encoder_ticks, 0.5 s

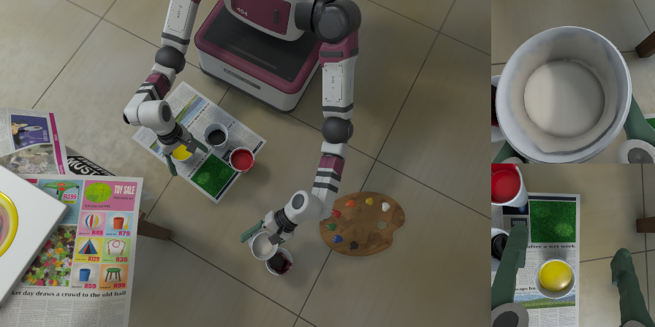R joints 50 2 71 -152 102 -46, 538 1 197, 16 39 -91, 93 -36 0, 100. L joints 35 32 46 -111 47 -22, 654 301 142, 73 -31 -60, -6 -91 40, 71. Torso joints 10. Camera 701 301 1245, -22 -13 -97, -49 87 -1
2619,2072,2855,323,3207,1525,100,2451,2418,2576,781,2577,1796,71,10

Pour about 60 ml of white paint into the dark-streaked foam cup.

2619,2072,2855,323,3207,1525,100,2451,2418,2574,780,2575,1798,71,10
